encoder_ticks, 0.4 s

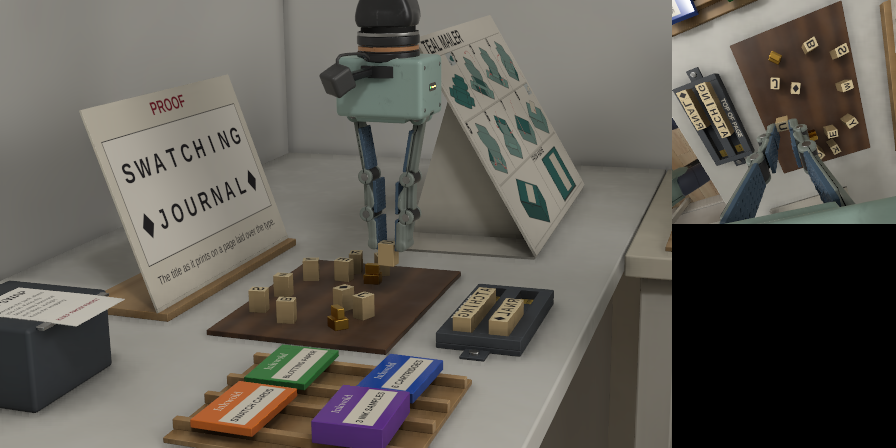R joints -17 29 -2 107 2 44 100, 486 122 83, 0 0 -100, 100 7 0, 17. Torso joints 317. Camera -37 1144 377, 49 -84 -24, -87 -49 -3
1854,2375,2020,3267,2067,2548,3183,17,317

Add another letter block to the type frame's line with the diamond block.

1810,2236,2027,3506,2059,2452,3199,11,317
